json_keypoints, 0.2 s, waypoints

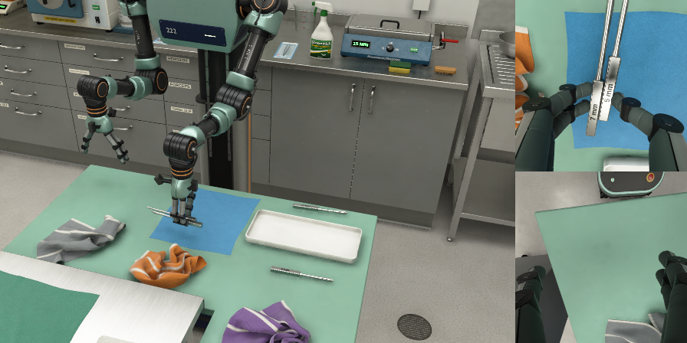R 399 -204 958, 0 0 -100, 0 100 0, 126, tips 0 -75 146, 12 74 147, -12 74 147. L 551 160 912, 0 -1 -100, -100 -4 0, 20, tips 0 19 145, 12 -17 146, -12 -19 146. Base. Camera 1649 775 1884, -79 -28 -55, -35 94 1
{"right": {"points": [399.5, -204.3, 1077.9, 399.3, -277.3, 957.8, 399.2, -131.2, 957.9], "thumb": [0.0, -74.9, 145.6], "index": [11.5, 73.6, 146.7], "middle": [-11.5, 73.6, 146.7]}, "left": {"points": [551.1, 160.8, 1032.1, 531.3, 159.3, 912.1, 571.6, 161.0, 912.2], "thumb": [0.0, 19.4, 145.1], "index": [11.5, -16.8, 146.3], "middle": [-11.5, -19.1, 146.1]}, "base": [0.0, 0.0, 0.000]}

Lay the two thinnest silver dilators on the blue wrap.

{"right": {"points": [399.7, -204.4, 1077.8, 399.5, -277.3, 957.7, 399.5, -131.2, 957.9]}, "left": {"points": [551.3, 161.1, 1032.5, 539.0, 159.8, 912.5, 564.3, 160.9, 912.6], "thumb": [0.0, -0.7, 136.9], "index": [11.5, 0.0, 139.4], "middle": [-11.5, -2.3, 140.1]}, "base": [4.4, 5.6, 0.000]}
